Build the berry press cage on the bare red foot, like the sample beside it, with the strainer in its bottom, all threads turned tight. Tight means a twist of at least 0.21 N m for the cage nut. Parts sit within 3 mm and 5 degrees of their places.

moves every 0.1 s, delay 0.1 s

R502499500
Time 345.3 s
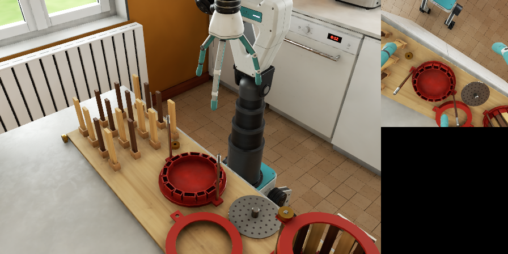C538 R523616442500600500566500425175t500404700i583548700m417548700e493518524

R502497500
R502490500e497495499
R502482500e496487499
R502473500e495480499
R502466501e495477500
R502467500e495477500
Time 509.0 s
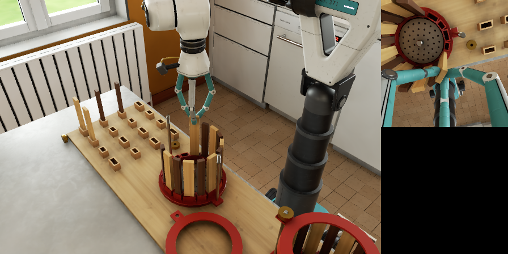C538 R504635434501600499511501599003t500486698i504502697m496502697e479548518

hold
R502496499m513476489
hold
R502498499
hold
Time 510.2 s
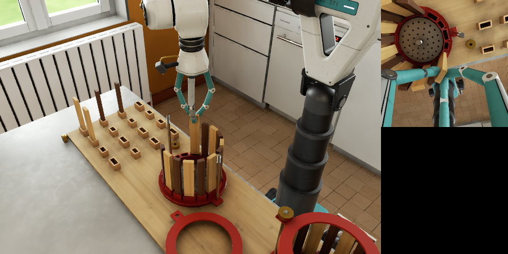C538 R503635434502600500510500600003t500485698i504502697m496502697e479548518

R502503500
R502505500
R502506500
R502506500t501532487i484477488m512476489
R502506500
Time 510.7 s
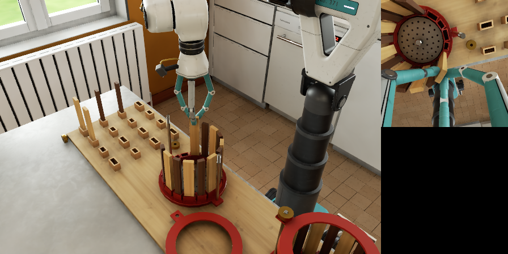C538 R503637434502600500509500600003t500485698i504502697m496502697e478549518

R501506500
R501507500
R501506500
R502504500
hold
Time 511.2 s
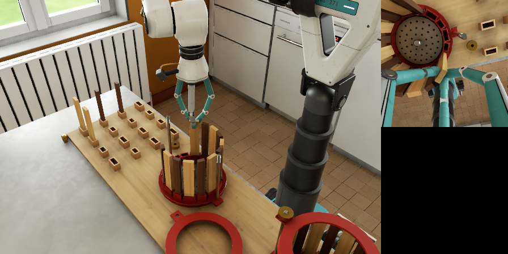C538 R503640434502600500509500600003t500485698i504502697m496502697e478551518

R502500499
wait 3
R502498500t501526490i484485491m513485492
Rt500510497i495493497m504493498
Rt500499500i501500500m499500500
Rt500498500i501500500m499500500
Rt500499500i501500500m498500500
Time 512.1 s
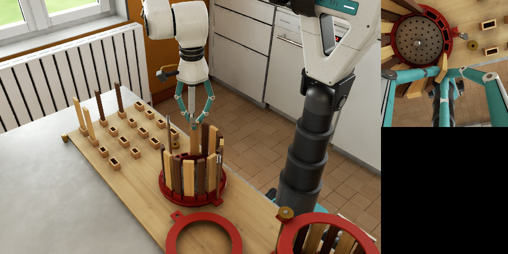C538 R503640434502600500509500600006t500483699i505503698m495503698e478551518

R501498500t500499500i502501500m498501500
R501497500t500496500i505503500m495503500
R501493500t500495500i510506501m490505501
R502482500m492505501
R500471501i507504501m494504501
R493464505500501501500t500501501i503502501m497502501
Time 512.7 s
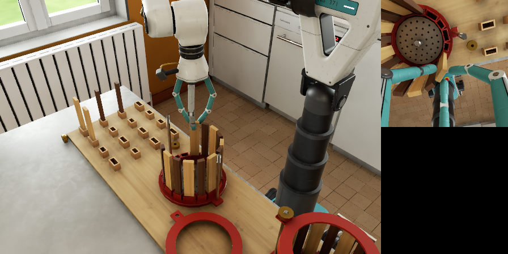C538 R503638434502600500509500600025t500477699i514509698m485508699e478550518

R483464511500503501500t500502501i502501501e505487522
R467473520500507501500
R454485528500511501500t500501500
R446495533500514501500
R442500535499517502500
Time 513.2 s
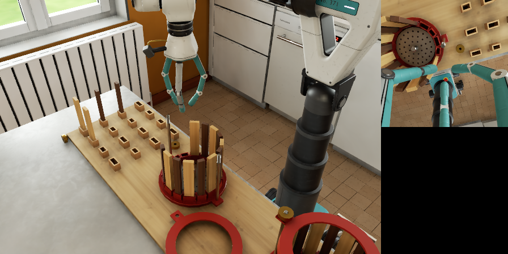C538 R492626441501600499517501598028t500479700i518510699m482510699e480547531

R441501536499519502500
R440501536499521503500e508510539
R441501536499522502500e508509534
R441501536499522503500e508509531
R441501536498522502500e508509528
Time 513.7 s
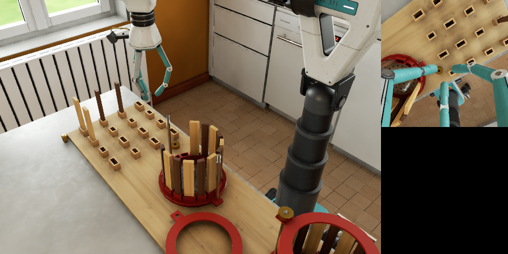C538 R469627454499600497541503591028t500479700i518510699m482510699e482551543

R441501536498522503500e507510524
R441501536498522502500e506510520
R441503535498522502500e505510516
R443509534498520502500e503510511
R447517532498518502500
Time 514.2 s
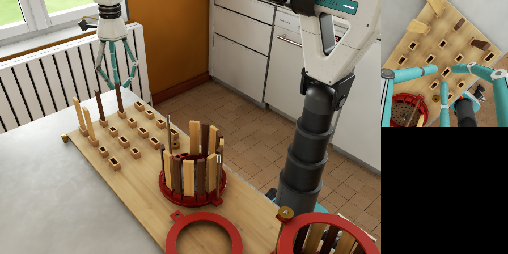C538 R444628469496600495567506574028t500479700i518510699m482510699e485555552

R458522526499516502500
R470523519499513502500
R484516511499509502500
hold
hold
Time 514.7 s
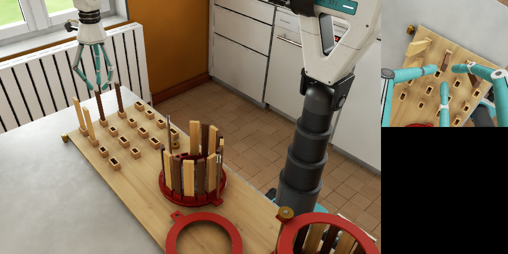C538 R427636479493600495581509558028t500479700i518510699m482510699e485559554

hold
hold
R501504499500495500500
R502510499500491501500
R504514501
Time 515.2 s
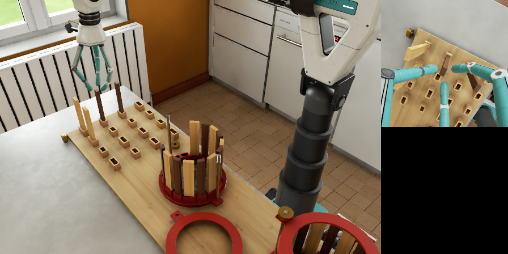C538 R426638479492600494581510558028t500479700i518510699m482510699e485559555

R506514503500495501500t500503500i498499500m502499500
R509510506t500506500i496497500m504498500
R511506507m504498500
R510503506t500506500i496497500m504498500
R506500503t500505500i496498500m504498500
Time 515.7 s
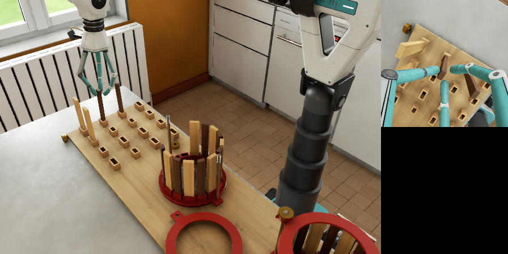C538 R428643480492599494577510563020t500484700i515508699m486508699e486561557

Rt500501500i496498500m504498500
Rt500501499i496498500m504497500
Rt500506498i497499499m503498499
Rt500517494i485491493m515491493
Rt500528489i473484485m527484485
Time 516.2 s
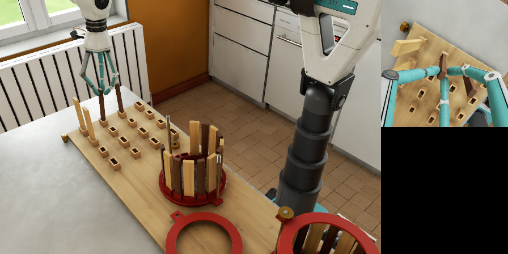C538 R429643481492599494577511563010t500485700i508505699m492505699e487562558

Rt500533485i469481482m531480482
R502498500i472481484m528481484
R502496500i471481483
R503486500t500531487m529481483
R504473501
R508458499500500500500m529481482
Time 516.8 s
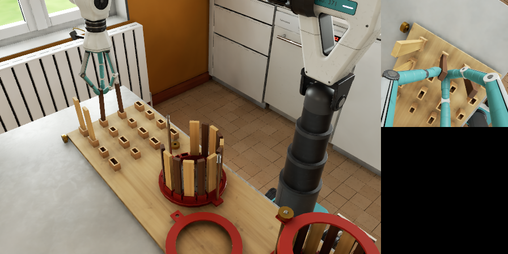C538 R429643481492599494577510563003t500488699i503504697m496504697e487561558

R513453494500502500500e502486500
R522463482500509499500
R531476470500517498500
R540488459500526497500
R545494453499532496500
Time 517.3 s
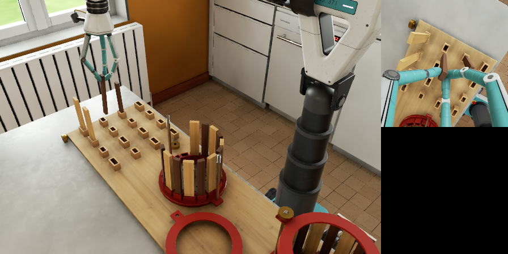C538 R435628477492600494582510557003t500488699i503505697m496505697e487557557

R547497450499538496500e490489471
R548498450499542496500e490487467
R548499449499546496500e491486466
R548499449499548496500e491487462
R548499449499550496500e492487459
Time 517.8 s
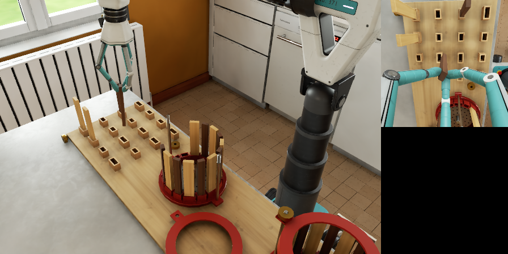C538 R455627455495600497600505501003t500488699i503505697m496505697e482550541

R548499450499550496500e494486457
R548499450500550497500e495487454
R548499450500549497500e497488452
R548499451500547497500e499488451
R548499454500545497500
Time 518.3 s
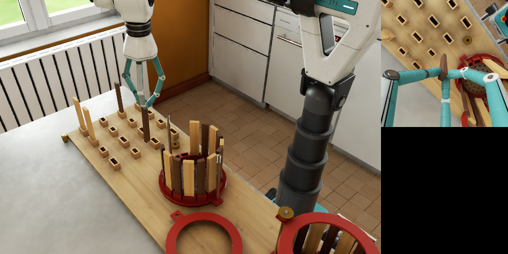C538 R474627434498600499578501437003t500488699i503505697m496505697e480544521

R546499467500541498500
R543500483501536498500
R537504500500527499500
R531508512500519499500
R523513518500511499500
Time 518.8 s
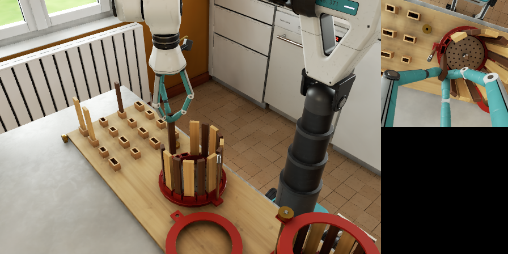C538 R490628424500600500539500408003t500488699i503505697m496505697e481540511

R516515519
R509512513
hold
hold
R502500500
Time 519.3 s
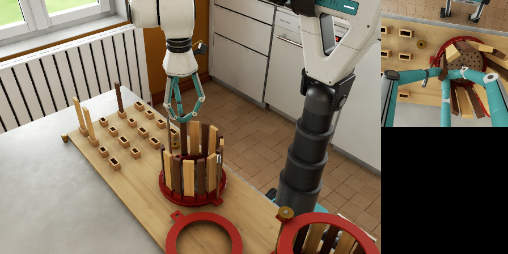C538 R496633430501600500530500405003t500488699i503505697m496505697e480542516

hold
R502499500
hold
R502499500
R502500500500500501500
R502502501
R503503501
R503503500
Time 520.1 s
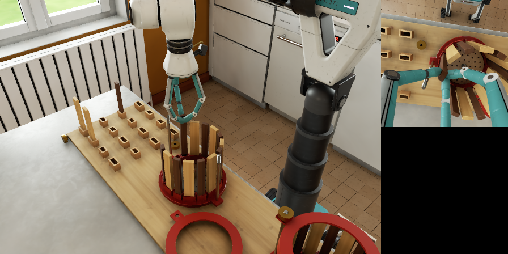C538 R496634430501600500530500405003t500488699i503505697m496505697e480542515

R502503500
R502503500
R502504500
R502505500
R501506500
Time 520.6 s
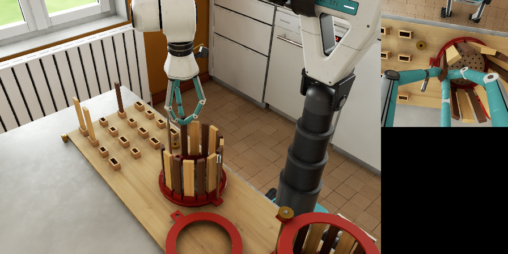C538 R496635431500600500530500405003t500488699i503505697m496505697e480542515

R501507500
R501507500
R502506500
R502506500
R502505499
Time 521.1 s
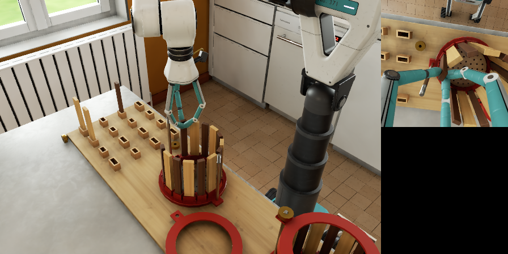C538 R496638431500600500530500405003t500488699i503505697m496505697e480544515

hold
hold
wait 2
Rt500517494i484489492m517489492
R502498500t500502500i498499500m502499500
Rt500499500i501500500m499500500
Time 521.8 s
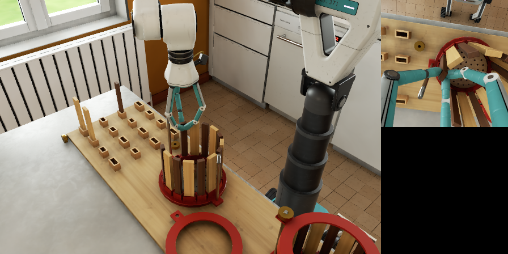C538 R496640431500600500530500405004t500488699i504505697m496505697e479545514

Rt500499500i501500500m499500500
Rt500499499i501500499m499500499
Rt500498499i502501499m498501499
R501497500t500494500i507503501m492503501
R501493500i509503502m491503502
R501482500t500497501i508502502m492502502
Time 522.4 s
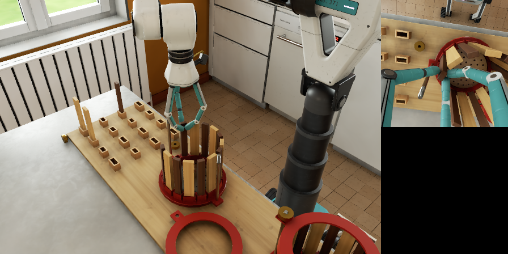C538 R496640431500600500530500405013t500483699i508508697m491507697e479544515

R500471500i505501501m496501501
R491464503500496500500t500501500e505486512
R480464507500491500500e504490517
R463474513500482500500m499500500
R449486517500473500500i501500500
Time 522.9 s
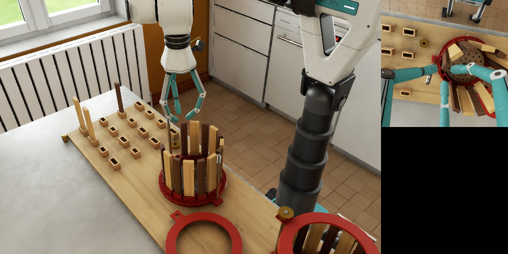C538 R493630431500600500534500406025t500480699i516510699m484510699e481540518

R440496520500463500500
R436500521500456500500
R435502521500450501500
R435502521500446501500
R436502521500443501500e498513509
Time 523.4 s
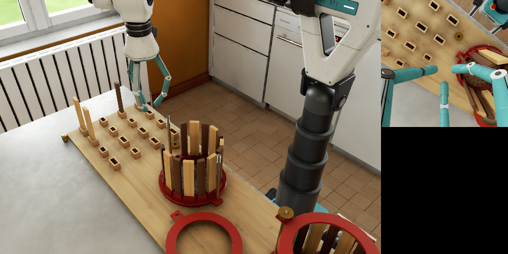C538 R469627439501600500575499434026t500480699i517510699m483510699e480546527

R436501521500442501500e498511506
R436501521500443501500e498510502
R436502521500445501500
R438509520500448501500
R442517519500451501500
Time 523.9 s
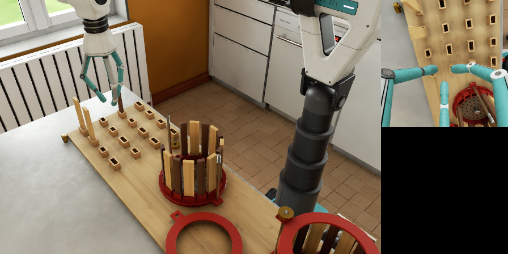C538 R442628448501600500600499507026t500480699i517510699m483510699e479551529

R453522515500457501500
R466523511500465501500
R482516507500477501500
R493508504
hold
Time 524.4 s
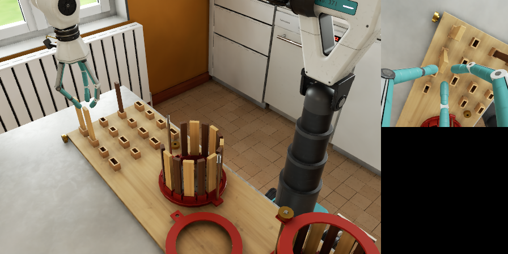C538 R423637454501600501580499560026t500480699i517510699m483510699e477557525

R501499500
hold
hold
R502505500499498501500
R502510500499497501500
R502514500
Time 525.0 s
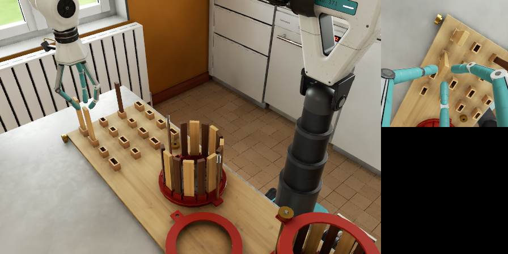C538 R423637454500600500578500562026t500480699i517510699m483510699e477558525

R502514500t500502500i498499500m502499500
R502511499t500505500i497498500m504498500
R502506499i497498500m504498500
Rt500505500i497498500m504498500
Rt500505500i497498500m504498500
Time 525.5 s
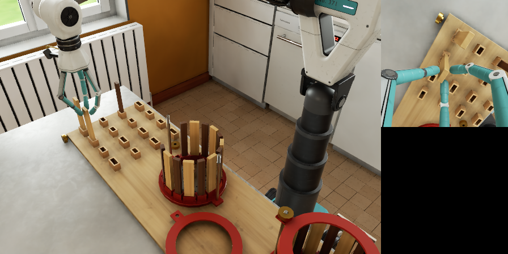C538 R423643454500600500577500564018t500485699i514508699m487508699e477560526

Rt500505500i497498500m504498500
Rt500499500i496498500m500499500
hold
Rt500502499i500499500m501498499
Rt500514496i488493495m514491494
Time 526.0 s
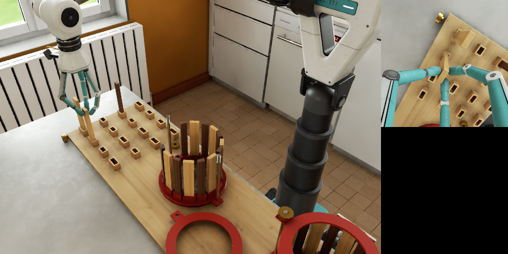C538 R423643454500600500577500564014t500485700i510507699m489507700e477560526

R502497500t500524491i475485488m527484487
R502486500t500531486i467479480m533479481
R503472500i474480484m527479484
R507459498500499500500t500530487i475479484m527478484
R514454495500496500500t500529488i473480484e503481500
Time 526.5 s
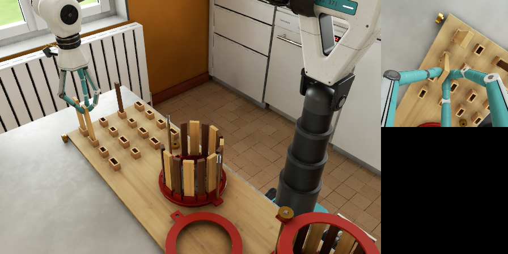C538 R423640454500600500577500564004t500489698i504506697m496506697e477559526

R528463487500487500500m526477484e503483501
R543476480501477500500
R554489475501465500500
R560495473501457500500
R562498472500450499500t500529487m525476484
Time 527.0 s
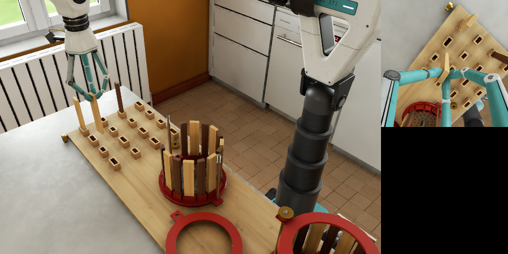C538 R434627449500600500561500579004t500489699i503506697m496506697e478552527

R563498472500446499500
R564499472500445499500e499499490
R564499471500445499500m525475484e499498486
R564499471500447499500e499498484
R563500472500451499500e499498481
